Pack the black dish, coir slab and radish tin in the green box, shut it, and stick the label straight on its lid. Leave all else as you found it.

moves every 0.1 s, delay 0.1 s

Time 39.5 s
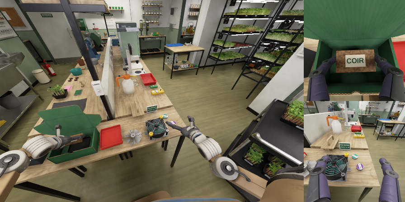C540 R541623349472534590596500529126t500426646i500574647e605602251 L376647332482580558595500530095t500558646i500447646e393598231

L500529501
L500529500499500500500
L500524500
L500517501
L500509500
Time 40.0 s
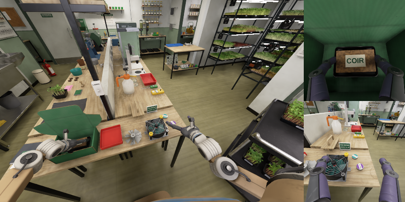C540 R541623349472534590596500529126t500426646i500574647e606602251 L376662333483582555595500530095t500558646i500447646e396597237

hold
hold
hold
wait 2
R502503505497500499500t500512500i500488500 Lt500495501i500508501
R503509512493500498500 L501496498t500499500i500500501
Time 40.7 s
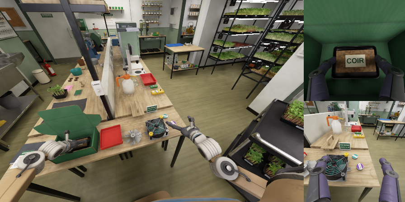C540 R541623349472534590596500529126t500426646i500574647e605602251 L376664333482582555595500530095t500558646i500447646e396597237

R505512517490500497500t500511500i500489500 L501487497t500502500i500498500
R507514519488500497500t500507499i500490499 L502476494501500500500t500504500i500496500e492500490
R507514519488500497500t500506500i500489500 L504466488504500501500t500510500i500489500e490502479
R507514519488500496500t500505500i500489500 L505460481507500502500i500488500
R506514519488500496500t500506500i500488500 L509457477510500503500t500504500i500492500
